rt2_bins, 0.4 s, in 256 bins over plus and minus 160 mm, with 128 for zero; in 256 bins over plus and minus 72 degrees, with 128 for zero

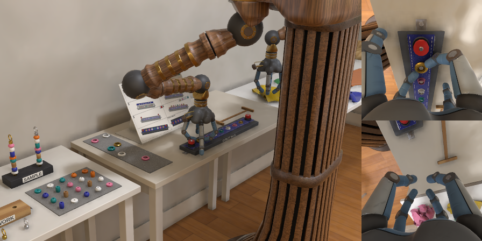R 317 -497 146, 0 0 -100, 37 -93 0, 42, tips 0 -31 179, 31 1 179, 0 31 179, -31 0 179. L 382 60 28, 0 -1 -100, 78 62 0, 30, tips 0 24 161, 116 0 177, 0 -26 161, -116 0 177. Base. Camera -725 1727 942, 55 -75 -38, -81 -59 1

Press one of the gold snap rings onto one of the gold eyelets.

0 128 128 128 128 128 128 201 128 128 128 128 128 128 128 128 128 128 128 128 128 128 138 128 128 128 237 128 128 128 128 128 128 128 128 128 128 128 128 128 128 128
